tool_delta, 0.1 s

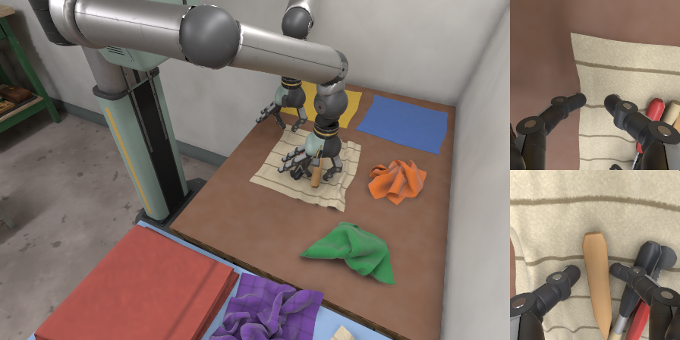R 168 611 605, 0 100 -1, -96 0 29, 30, tips 0 -25 145, 23 102 130, 0 23 146, -23 102 130. L 99 583 798, 1 100 0, 89 -1 -45, 18, tips 0 19 145, 23 -102 129, 0 -17 147, -23 -98 133. Base. Camera 1429, -1 70 71, 100 2 0

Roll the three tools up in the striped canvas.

R500500500500500500492t500505500i500500500m500496500r500500500 L500500500500500500499t500500500i500500500m500500500r500496496 B500500500
